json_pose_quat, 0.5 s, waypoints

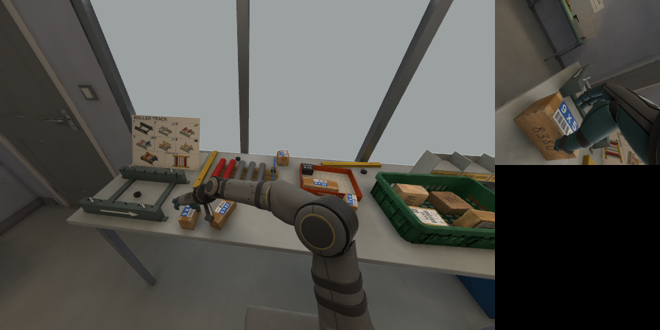R 409 446 925, 26 23 -94, -8 97 21, 64, tips 13 1 105, 18 78 106, 3 78 105. Base. Camera 26 170 1443, 80 10 -60, 12 -99 0
{"arm": {"position": [0.409, 0.446, 0.925], "rotation": [0.137, -0.024, 0.984, 0.111], "gripper": 0.064, "thumb": [0.013, 0.001, 0.105], "index": [0.018, 0.078, 0.106], "middle": [0.003, 0.078, 0.105]}, "base": [0.000, 0.000, 0.000]}

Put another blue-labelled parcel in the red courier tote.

{"arm": {"position": [0.409, 0.446, 0.902], "gripper": 0.058, "thumb": [0.013, 0.005, 0.104], "index": [0.018, 0.075, 0.106], "middle": [0.003, 0.076, 0.105]}}
